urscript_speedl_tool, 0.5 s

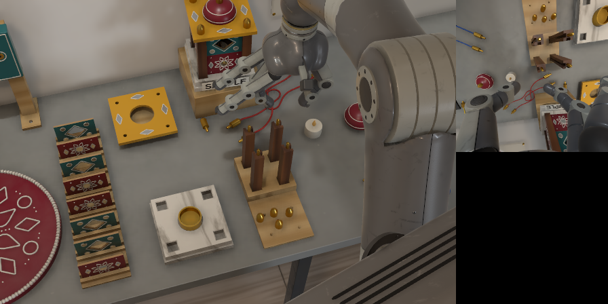R 117 945 785, -3 100 -1, -100 -3 -9, 45, tips 0 -35 176, 30 125 157, 0 33 178, -30 125 157. Base. Camera 1931, 1 82 57, 100 -1 0

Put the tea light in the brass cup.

speedl(in_tool([-0.069, -0.137, 0.157, 0.00, -0.01, 0.11]), a=5)
rq_move(178)
set_thumb([0.000, 0.000, 0.000])
set_index([0.000, 0.000, 0.000])
set_middle([0.000, 0.000, 0.000])
set_ring([0.000, 0.000, 0.000])
set_base([0.000, 0.000, 0.000])
